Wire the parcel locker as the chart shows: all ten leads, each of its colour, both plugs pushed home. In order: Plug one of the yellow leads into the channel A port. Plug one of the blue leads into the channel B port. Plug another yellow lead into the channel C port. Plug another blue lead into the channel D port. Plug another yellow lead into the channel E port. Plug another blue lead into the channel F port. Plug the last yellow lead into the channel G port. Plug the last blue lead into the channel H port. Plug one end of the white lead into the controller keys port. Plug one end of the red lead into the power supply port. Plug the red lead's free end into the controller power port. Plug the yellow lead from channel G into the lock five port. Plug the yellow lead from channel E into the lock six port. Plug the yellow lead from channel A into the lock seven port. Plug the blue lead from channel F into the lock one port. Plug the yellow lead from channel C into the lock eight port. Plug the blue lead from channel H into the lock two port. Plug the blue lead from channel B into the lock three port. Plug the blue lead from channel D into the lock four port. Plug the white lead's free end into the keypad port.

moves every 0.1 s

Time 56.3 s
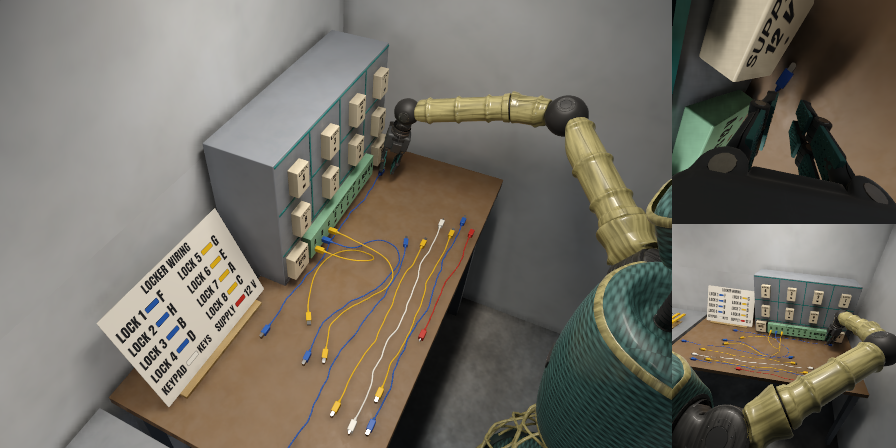C545 R548800624480598503597520485027e665713572

R495506502
R491511504
R489515504
R491514503501500500500e489509500
R494513502e492510501
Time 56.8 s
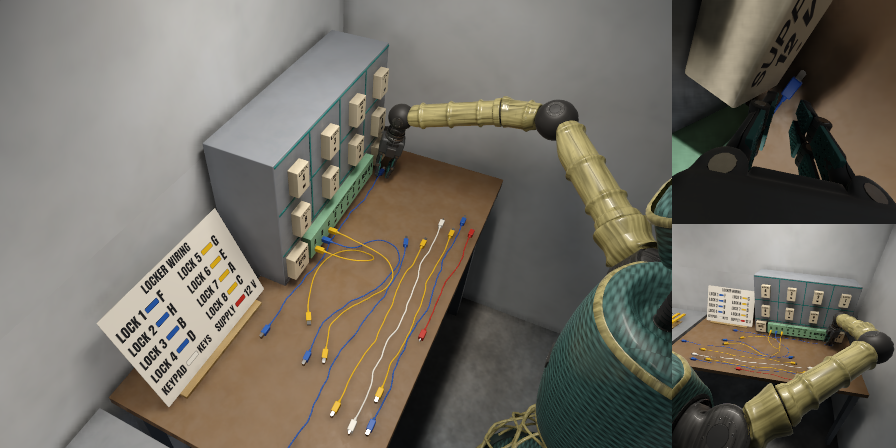C545 R544807626480598503597520486027e659717572

R497511501
R498509500
R499507499
R500504499
R500503499
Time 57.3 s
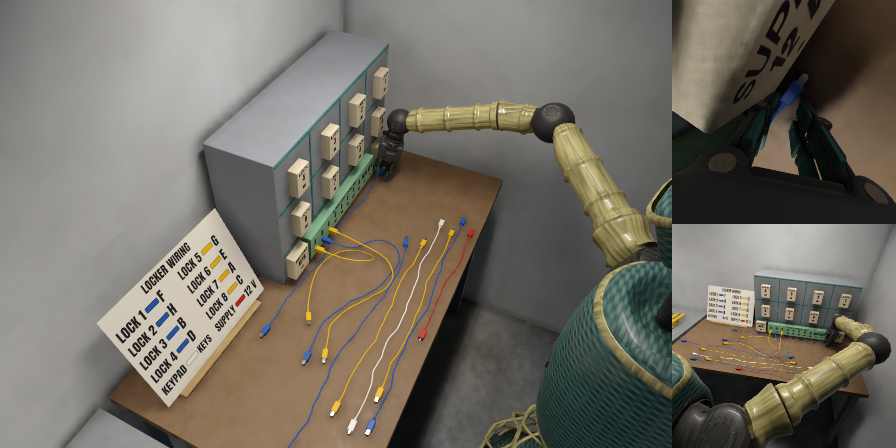C545 R543811627480598503597520486027e657719572

hold
R500500499500500500486
hold
hold
hold
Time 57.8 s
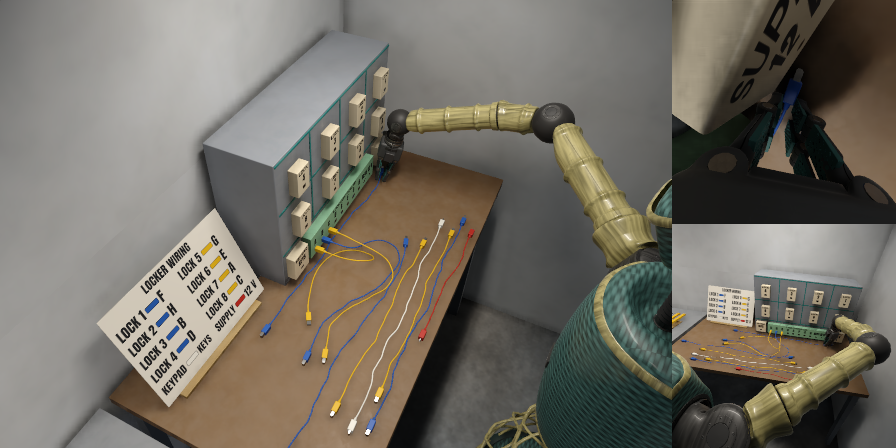C545 R543811627480598503597520486015e657719572

hold
hold
R503499497
R506498495500501500500
R511498491500506500500
R514497488500511500500
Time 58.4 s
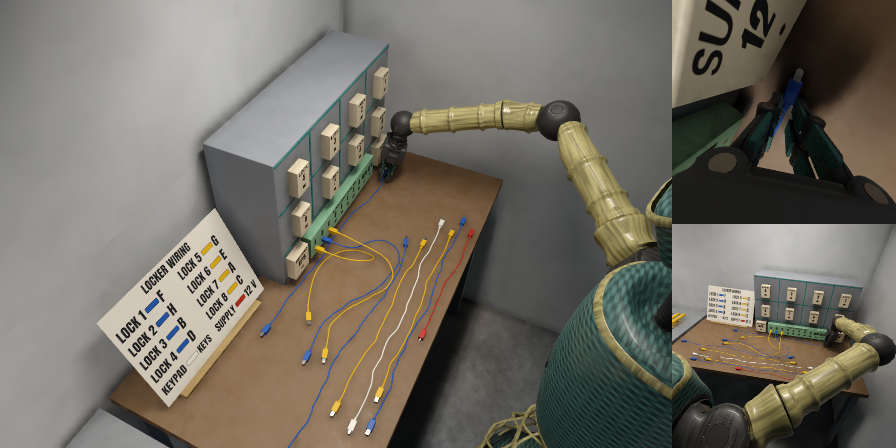C545 R547811624480598505596520479015e661717573

R513498488500511500500
R510498491500510500500e513496501
R508500492500511500500
R508500492500511500500
R508500492499510499500
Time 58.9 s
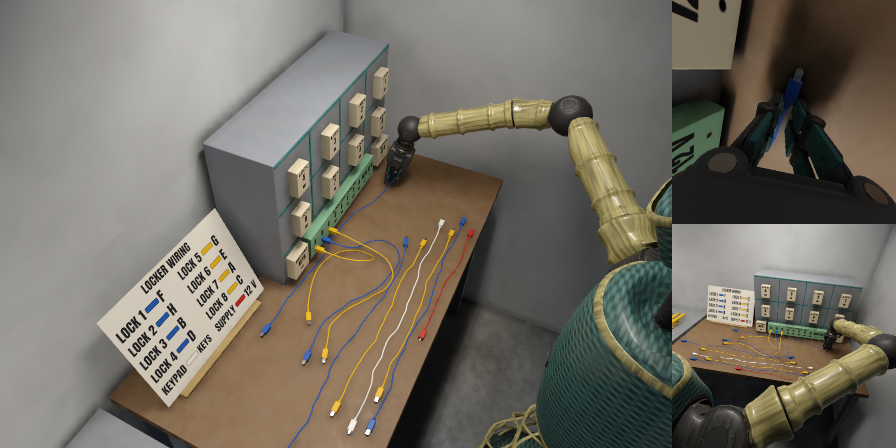C545 R552811619481598509589521460015e668714573

R508500493499510499500
R505501496500506500500
R502501498500502500500
R500500499
hold
R499500499500500500517
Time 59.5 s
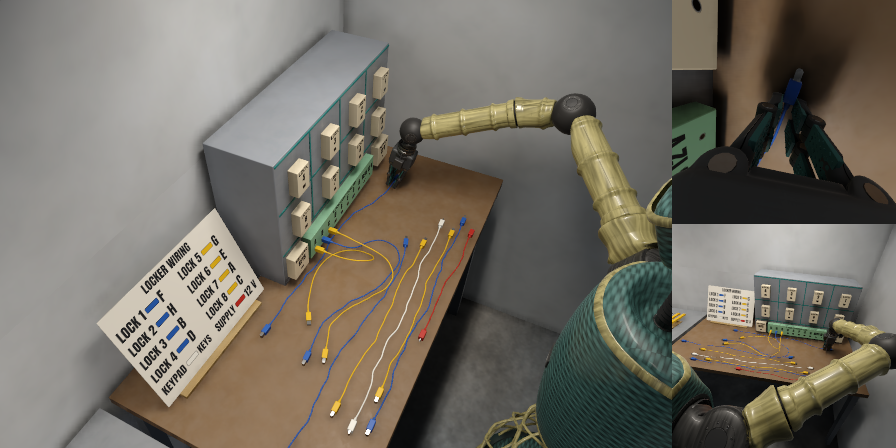C545 R554811618482598510586520453015e670712573

hold
hold
R500499500
hold
hold
